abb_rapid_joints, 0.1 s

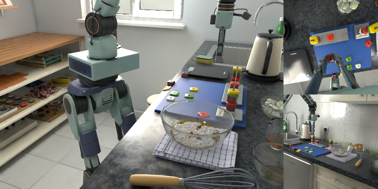R joints -12 29 29 93 -16 62 17, 455 287 170, 0 0 -100, 49 -87 0, 28. Torso joints 418. Base. Camera 966 -628 442, -67 62 -41, 68 73 0
MoveAbsJ [-12.4,29.2,29.4,92.6,-15.6,62.4,16.9], vmax, fine, tool0;
g_MoveTo 28.3;
Set_torso [418.4];
Set_base [0.0,0.0,0.0];

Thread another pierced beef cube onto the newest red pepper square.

MoveAbsJ [-14.3,34.6,27.8,80.6,-16.4,68.8,17.3], vmax, fine, tool0;
g_MoveTo 25.7;
